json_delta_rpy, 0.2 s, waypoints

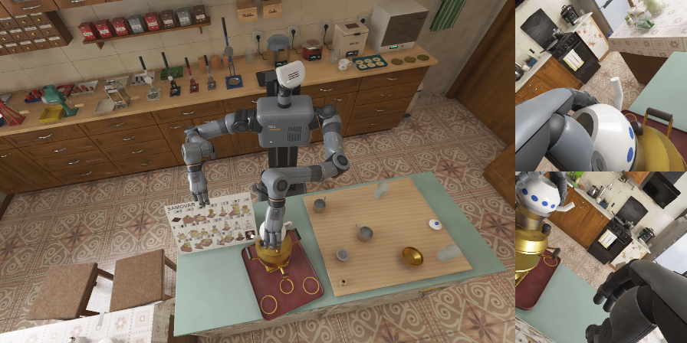R 504 -372 343, 18 3 -98, 97 17 18, 28, tips 17 25 123, 26 69 125, 6 69 124, -13 40 66. L 659 -84 340, 0 1 -100, -99 13 0, 96, tips 17 16 120, 30 -114 119, 6 -110 123, -18 -104 121. Base. Camera 1034 -65 1238, -60 -7 -80, -1 100 -8

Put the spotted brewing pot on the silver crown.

{"right": {"position": {"x": -0.1, "y": 0.1, "z": 0.2}, "thumb": {"thumb_x": 0.1, "thumb_y": 0.1, "thumb_z": 0.0}, "index": {"index_x": 0.0, "index_y": -0.8, "index_z": -0.4}, "middle": {"middle_x": 0.0, "middle_y": 0.2, "middle_z": 0.1}, "ring": {"ring_x": -0.1, "ring_y": 0.0, "ring_z": -0.7}}, "left": {"position": {"x": 0.2, "y": -0.2, "z": 6.8}, "rotation": {"roll": 0.0, "pitch": -0.1, "yaw": 0.0}, "thumb": {"thumb_x": 0.0, "thumb_y": 8.1, "thumb_z": -5.1}, "index": {"index_x": 1.0, "index_y": -6.7, "index_z": -5.1}, "middle": {"middle_x": 0.0, "middle_y": -8.6, "middle_z": -6.1}, "ring": {"ring_x": -1.0, "ring_y": -10.3, "ring_z": -4.6}}}
